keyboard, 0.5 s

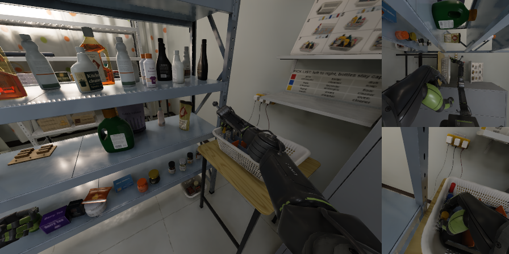R 227 423 757, -17 92 36, 88 -2 47, 12, tips 16 34 124, 24 59 125, 6 62 126, -10 43 56, -22 41 51. L -461 382 181, 88 -47 -5, -27 -39 -88, 24, tips 15 -19 124, 16 -74 125, 7 -44 74, -10 -40 66, -21 -39 60. Base. Head -29 29. Camera 1286, 0 48 88, 100 0 0

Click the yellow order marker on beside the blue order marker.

R> r11 w3 x12 L> d1 w1 x1
